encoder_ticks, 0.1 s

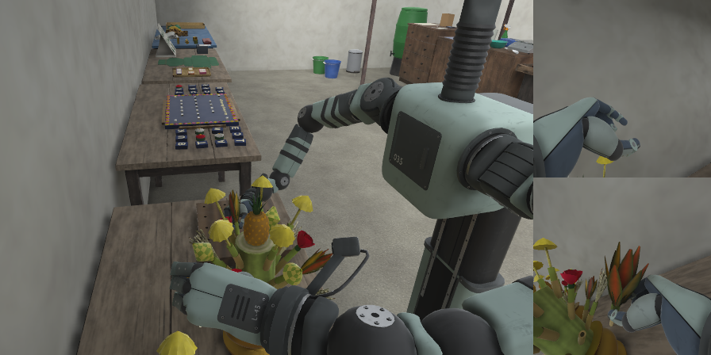R joints 38 64 85 86 -39 -29 -24, 465 -220 899, 10 99 -8, 99 -10 -3, 1, tips 13 30 104, 14 49 105, 6 38 53, -8 35 47. L joints 125 67 42 85 -15 -28 -32, 610 292 1214, 27 -82 -50, -87 2 -50, 16, tips 13 -19 104, 13 -59 105, 6 -36 62, -9 -33 55. Torso joints 798. Base. Camera 626 618 1513, -25 -85 -47, -96 26 3
2481,2774,3017,3027,1608,1714,1773,1,13,30,104,14,49,105,6,38,53,-8,35,47,3470,2809,2529,3015,1877,1724,1688,16,13,-19,104,13,-59,105,6,-36,62,-9,-33,55,798,0,0,2048

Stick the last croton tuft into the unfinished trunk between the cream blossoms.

2472,2746,3014,3053,1578,1720,1772,0,15,38,101,15,41,102,6,38,53,-8,36,47,3470,2809,2529,3015,1877,1725,1688,16,13,-19,104,13,-60,105,5,-37,62,-9,-33,55,798,0,0,2048
